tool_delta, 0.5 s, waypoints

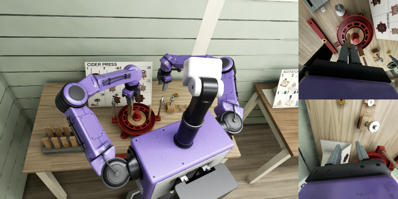R 184 1035 953, 0 100 0, 43 0 -90, 45. L -13 927 725, -1 100 0, 51 1 86, 11. Base. Camera 1198, 7 78 63, 100 -9 0

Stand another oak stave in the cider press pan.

R499500500500499500500 L453608523499500537489 B500500501
